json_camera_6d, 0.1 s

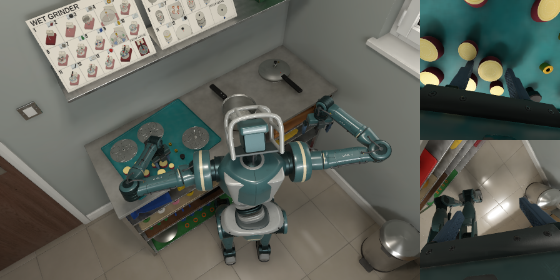R 538 -48 1568, 7 56 83, 100 -9 -2, 110. L -263 128 1721, 7 57 82, 77 -55 31, 62. Base. Camera 1498, -7 -56 -82
{"right": {"position": [0.538, -0.048, 1.568], "rotation": [-0.066, -0.823, 0.565, 0.995, -0.094, -0.021], "gripper": 0.110}, "left": {"position": [-0.263, 0.128, 1.721], "rotation": [-0.629, -0.613, 0.478, 0.774, -0.552, 0.311], "gripper": 0.062}, "base": [0.000, 0.000, 0.000]}

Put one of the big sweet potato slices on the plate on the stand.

{"right": {"position": [0.538, -0.048, 1.568], "rotation": [-0.066, -0.823, 0.565, 0.995, -0.094, -0.021], "gripper": 0.110}, "left": {"position": [-0.262, 0.129, 1.723], "rotation": [-0.630, -0.612, 0.477, 0.773, -0.553, 0.311], "gripper": 0.062}, "base": [0.000, 0.000, 0.000]}
